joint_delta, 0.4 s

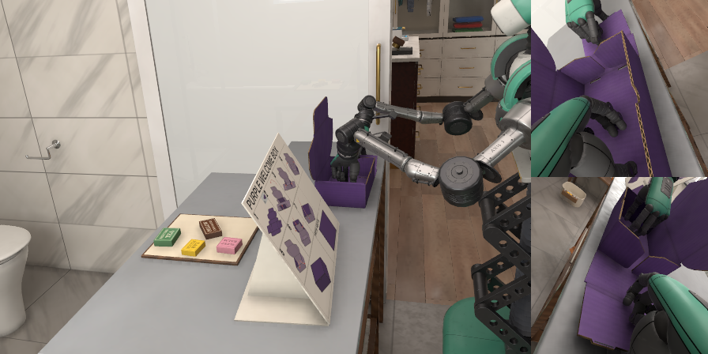R joints 43 23 -24 82 69 -84 -57, 540 -112 1, 2 9 -100, 18 98 9, 29, tips 16 17 107, 16 78 107, 6 44 74, -10 40 66, -21 39 59. L joints 52 36 -41 89 71 -83 -38, 527 151 22, -4 15 -99, -32 94 16, 42, tips 15 -19 125, 24 -76 125, 6 -75 126, -10 -40 66, -21 -39 59. Torso joints 242. Base. Camera 299 1531 645, 32 -87 -38, -95 -31 -8

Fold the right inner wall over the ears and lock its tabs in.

R532485492513495479542501t500500500i500500500m500500500r500500500l500500500 L498492482482482500497511t500500500i502482501m500496501r500500500l501500499 T499 B500500500
